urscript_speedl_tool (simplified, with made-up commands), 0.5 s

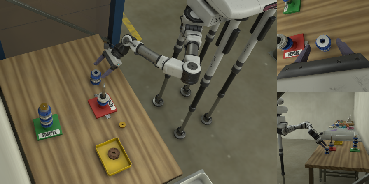R -22 1365 1106, -63 71 -33, -47 0 88, 85. Camera 1457, 11 81 58, 99 -14 0

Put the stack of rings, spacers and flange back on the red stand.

speedl(in_tool([-0.054, 0.000, 0.109, 0.00, 0.00, 0.00]), a=5)
rq_move(82)
